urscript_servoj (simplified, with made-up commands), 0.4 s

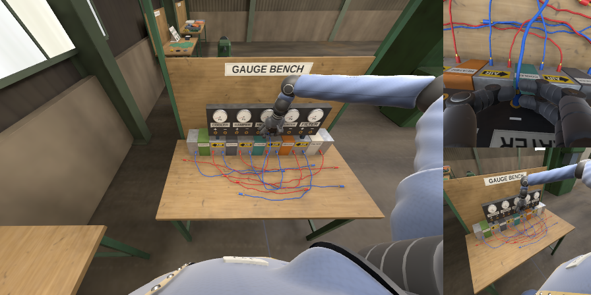R joints 94 56 -107 102 -70 -9 51, 791 -415 232, 18 -2 -98, 11 99 0, 4, tips 0 -14 158, 15 11 159, -15 14 160. Torso joints 918. Base. Camera 135 -20 883, 67 -9 -73, -14 -99 0
servoj([1.6489, 0.9756, -1.8685, 1.7761, -1.2207, -0.1589, 0.8913])
rq_move(248)
set_thumb([0.000, -0.014, 0.158])
set_index([0.015, 0.011, 0.159])
set_middle([-0.015, 0.014, 0.160])
set_torso([0.918])
set_base([0.000, 0.000, 0.0000])

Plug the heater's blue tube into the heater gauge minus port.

servoj([1.6516, 0.9767, -1.8667, 1.7780, -1.2252, -0.1558, 0.8928])
rq_move(214)
set_thumb([0.000, -0.024, 0.159])
set_index([0.015, 0.022, 0.160])
set_middle([-0.015, 0.023, 0.160])
set_base([0.000, 0.000, -0.0003])
